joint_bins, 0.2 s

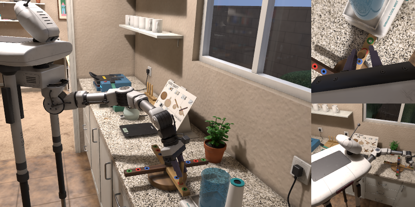R joints -16 98 93 69 97 69 -37, 934 -228 1009, 42 -14 -90, -30 -95 0, 32. Torso joints 669. Base. Camera 1038 -1197 1626, -21 92 -33, 97 24 4

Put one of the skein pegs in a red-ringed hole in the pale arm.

128 128 128 128 128 128 128 76 128 128 128 128
